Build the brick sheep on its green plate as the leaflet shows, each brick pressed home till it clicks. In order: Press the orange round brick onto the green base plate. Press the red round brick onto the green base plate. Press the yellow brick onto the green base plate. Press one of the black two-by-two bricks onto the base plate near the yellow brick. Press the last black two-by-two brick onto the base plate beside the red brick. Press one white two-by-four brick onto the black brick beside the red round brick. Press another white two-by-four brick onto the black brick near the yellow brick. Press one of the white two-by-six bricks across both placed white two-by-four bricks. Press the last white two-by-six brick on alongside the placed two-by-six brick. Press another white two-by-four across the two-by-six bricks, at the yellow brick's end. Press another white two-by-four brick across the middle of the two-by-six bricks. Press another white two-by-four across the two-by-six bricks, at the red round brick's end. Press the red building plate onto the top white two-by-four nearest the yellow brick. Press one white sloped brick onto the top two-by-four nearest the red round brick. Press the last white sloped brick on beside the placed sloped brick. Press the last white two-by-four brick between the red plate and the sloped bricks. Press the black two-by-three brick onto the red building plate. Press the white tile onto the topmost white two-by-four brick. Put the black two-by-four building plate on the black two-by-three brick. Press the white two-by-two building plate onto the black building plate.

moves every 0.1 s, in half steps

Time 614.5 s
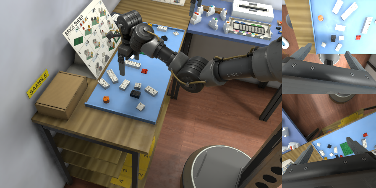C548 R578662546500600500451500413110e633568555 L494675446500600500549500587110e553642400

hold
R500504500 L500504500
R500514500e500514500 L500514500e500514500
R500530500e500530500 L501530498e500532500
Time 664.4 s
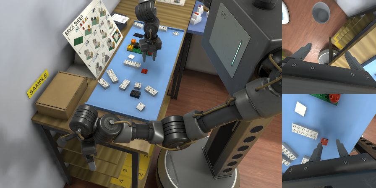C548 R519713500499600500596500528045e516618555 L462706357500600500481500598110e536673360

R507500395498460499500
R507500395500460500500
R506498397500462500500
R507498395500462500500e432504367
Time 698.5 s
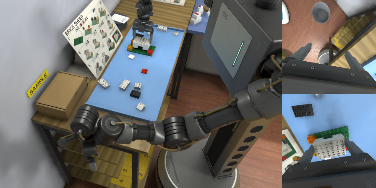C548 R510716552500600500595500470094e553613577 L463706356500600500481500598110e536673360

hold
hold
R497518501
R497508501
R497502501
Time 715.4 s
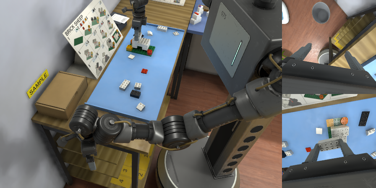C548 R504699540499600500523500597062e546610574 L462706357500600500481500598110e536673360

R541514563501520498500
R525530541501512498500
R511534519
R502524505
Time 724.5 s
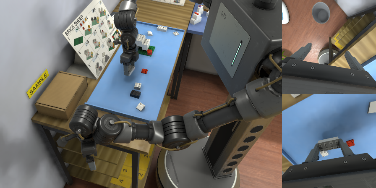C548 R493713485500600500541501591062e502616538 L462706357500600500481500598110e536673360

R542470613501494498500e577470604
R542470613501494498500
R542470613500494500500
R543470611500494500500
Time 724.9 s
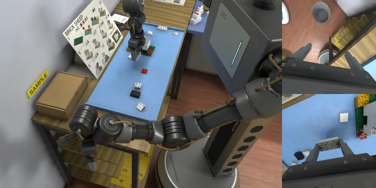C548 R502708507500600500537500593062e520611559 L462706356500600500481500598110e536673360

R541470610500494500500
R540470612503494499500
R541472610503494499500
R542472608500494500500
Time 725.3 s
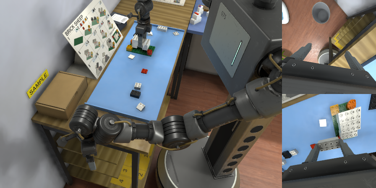C548 R509702526500600500533500594062e544610574 L462706357500600500481500598110e536673360

R537486595500496500500
R529510575
R516528547503498499500
R505532522
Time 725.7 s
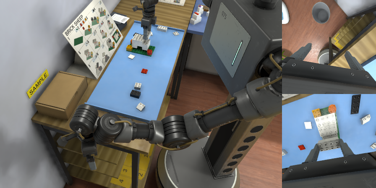C548 R516701544500600500531500595062e560612579 L462706357500600500481500598110e536673360

R500524504
hold
hold
hold
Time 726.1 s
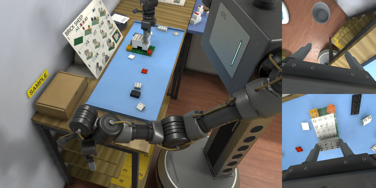C548 R516705545500600500530500595062e560612579 L462706356500600500481500598110e536673360

hold
R500500500
hold
hold
R500502500
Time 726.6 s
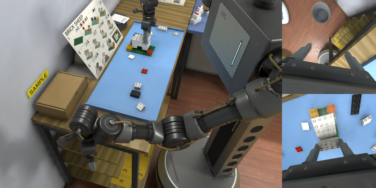C548 R516705545500600500530500595062e560612579 L462706357500600500481500598110e536673360

R498506499
R498512499
R497516501
R497518501
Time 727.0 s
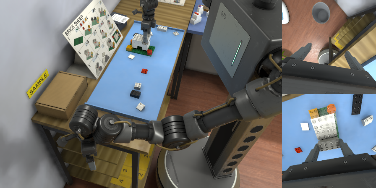C548 R516707545500600500530500595062e559612579 L462706356500600500481500598110e536673360

R497518501
R500514500
R500510500
hold
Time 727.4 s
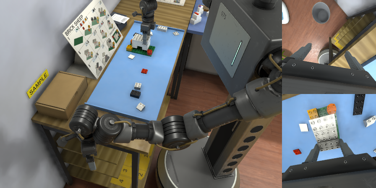C548 R516710545500600500530500595062e557612578 L462706357500600500481500598110e536673360

R500504500
R500504500500500500500
hold
hold
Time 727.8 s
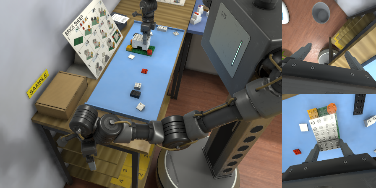C548 R516711545500600500530500595062e558612578 L462706356500600500481500598110e536673360

R501502498
R500502496
hold
R500504496
R501508498
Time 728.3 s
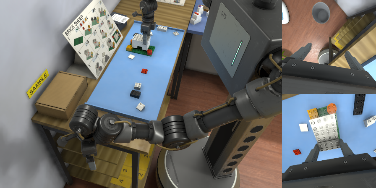C548 R516711545500600501530499595062e557612578 L462706357500600500481500598110e536673360

R500514500
R500524500
R502530501
R500530500
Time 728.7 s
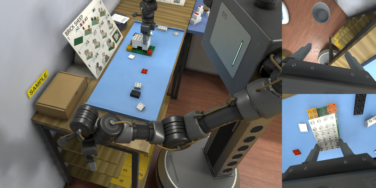C548 R516711545500600500530500595062e557612578 L463706356500600500481500598110e536673360

hold
hold
hold
hold
R502520501
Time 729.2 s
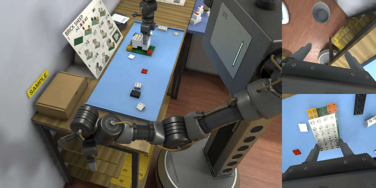C548 R516711545500600500530500595062e556613578 L463706356500600500481500598110e536673360

R502508501
R500504500
R500500500500500500512
hold
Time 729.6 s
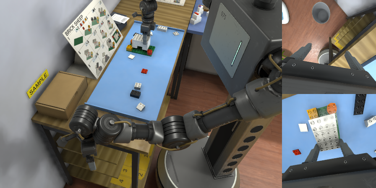C548 R516711545500600500530500595062e557613578 L462706356500600500481500598110e536673360

R500498500
hold
R500496500
R500486500
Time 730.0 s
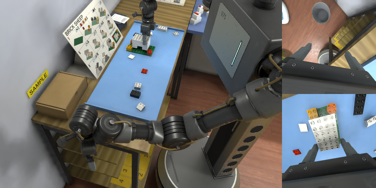C548 R516711545500600500530500595074e557613578 L462706356500600500481500598110e536673360

R500468496
R499446484500496500500
R498434466500492500500
R497448437500484500500
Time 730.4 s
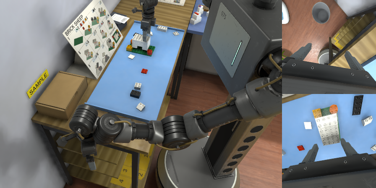C548 R515702543500600500528500596074e558611579 L462706357500600500481500598110e536673360

R495474407500474500471e426488479
R492496386500468500500e392486463
R491506379500466500500e377484447 Le501498498
R493512378500464500500
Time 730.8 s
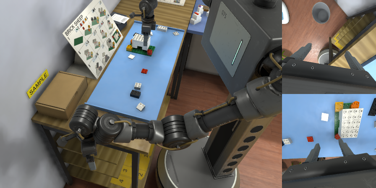C548 R514699522500600500509500600054e540609572 L462706357500600500481500598110e536672360

R492514379500462500500
R494516380498462499500
R493518378498464499500e378506392
R492520379498464499500
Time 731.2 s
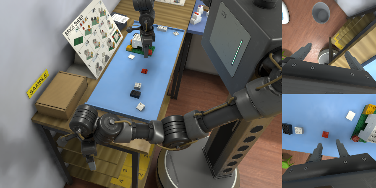C548 R512702499500600500483500599045e515610554 L462706357500600500481500598110e536673360

R492520379500464500500
R492518379500464500500
R494518380500464500500
R493518382498464499500e442514369
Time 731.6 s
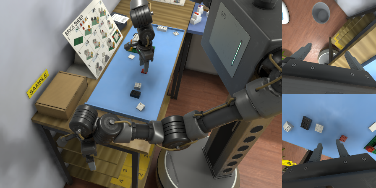C548 R511706475500600501459500591045e497613528 L462706356500600500481500598110e536673360

R493518382498464499500e454512368
R494520380500464500500e458496363
R493520382500464500500e471496363
R492518381499464502500
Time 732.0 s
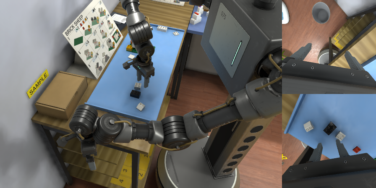C548 R509710451500600501438500578045e488614501 L462706357500600500481500598110e536673360

R494522387499468502500
R495534407497476501500
R497548437498484499500
R497546468
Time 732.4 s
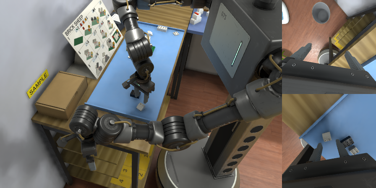C548 R508717432500600500425500566045e488619482 L462706356500600500481500598110e536673360

R499534488
R498518499499500502500
hold
hold
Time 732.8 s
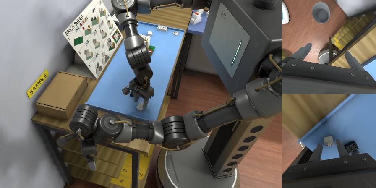C548 R508721431500600500424500565045e488623480 L462706357500600500481500598110e536673360

hold
R500494500500488500500
R500488500500474500500
R500488500500460500500
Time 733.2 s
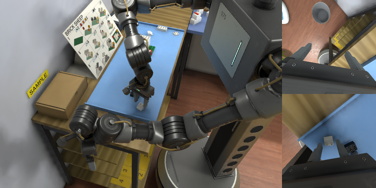C548 R508721431500600500421500562045e488622480 L462706356500600500481500598110e536673360

R502492501500454500500
R502496501500454500500
R500496500500456500500e499484493
R500496500500458500500
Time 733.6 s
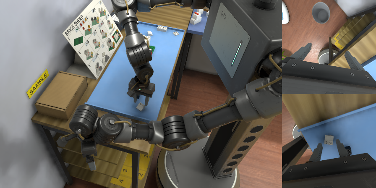C548 R508719431500600500405500532045e488619480 L462706356500600500481500598110e536673360

R500496500500460500500
R500496500500460500500
R500496500500460500500
R500498500500460500500
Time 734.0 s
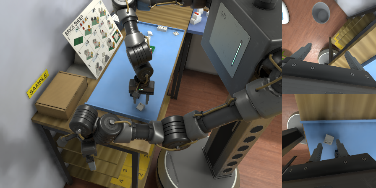C548 R508718431500600500400500504045e488617479 L462706356500600500481500598110e536673360

R500502500500460500500
R500502500500460500500
R500502500500460500500
R500502500500460500500
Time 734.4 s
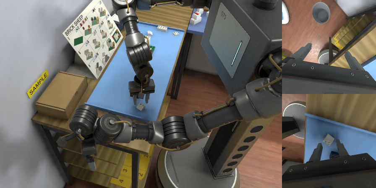C548 R508719431500600500403500477045e488616478 L462706356500600500481500598110e536673360

R500504500500460500500
R500504500500460500500
R502504501500460500500
R502504501500460500500
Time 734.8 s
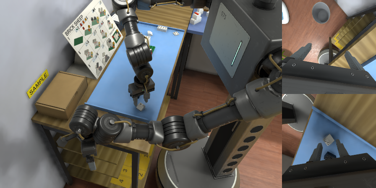C548 R508719431500600500413500451045e488616478 L462706356500600500481500598110e536673360

R500504500500458500500e501488489
R501502498500460500500
R501502498500464500500
R500506500500474500500
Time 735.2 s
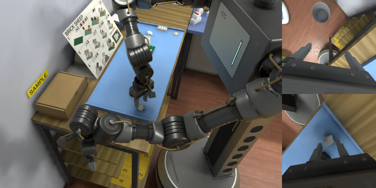C548 R508720431500600500427500432045e488614476 L462706356500600500481500598110e536673360

R499508502500484500500
R500506500500492500500
R500502500
hold
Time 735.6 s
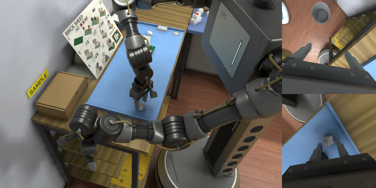C548 R508721431500600500435500424045e488615475 L462706356500600500481500598110e536673360

hold
R502486501
R500472504500504500500
R501458522500512500500
